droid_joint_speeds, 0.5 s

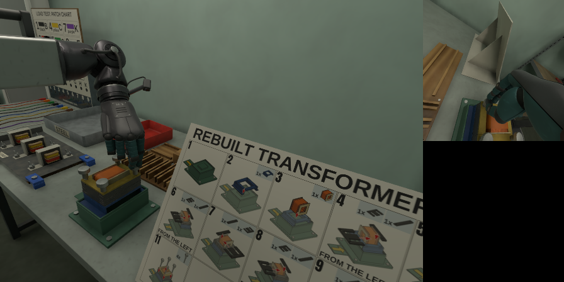R joints 3 89 239 -34 -101 107, 738 -148 143, 1 1 -100, -40 -92 -1, 7, tips 14 36 122, 23 58 122, 7 58 123, -9 31 78, -19 32 70. Torso joints 709. Base. Camera 463 -506 402, 79 45 -42, 53 -84 8

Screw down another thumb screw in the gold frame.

[0.01, 0.02, 0.024, 0.04, -0.14, 0.20, 0.95, -0.002, 0.001, 0.000, 0.000, 0.000, 0.000, 0.000, 0.000, 0.000, 0.000, 0.000, 0.000, 0.000, 0.000, 0.000, 0.000, 0.000, 0.000, 0.000]
